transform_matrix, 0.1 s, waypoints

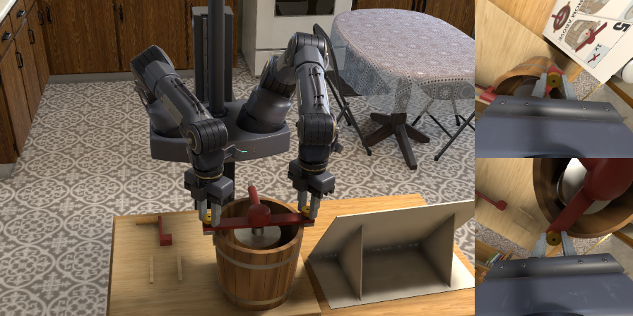R 646 -88 240, 0 0 -100, 72 70 0, 28. L 644 152 242, -1 0 -100, 87 50 -1, 28. Base. Camera 1669 -175 1045, -84 13 -53, 14 99 2
right matrix: -0.697 0.717 0.000 0.646 0.717 0.697 0.004 -0.088 0.003 0.003 -1.000 0.240; gripper: 0.028
left matrix: -0.495 0.869 -0.006 0.644 0.869 0.495 0.000 0.152 0.003 -0.005 -1.000 0.242; gripper: 0.028
base: 0.000 0.000 0.000

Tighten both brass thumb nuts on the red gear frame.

right matrix: -0.016 1.000 -0.007 0.645 1.000 0.016 0.003 -0.088 0.003 -0.007 -1.000 0.240; gripper: 0.000
left matrix: 0.230 0.973 -0.007 0.644 0.973 -0.230 0.000 0.153 -0.001 -0.007 -1.000 0.242; gripper: 0.000
base: 0.000 0.001 0.001
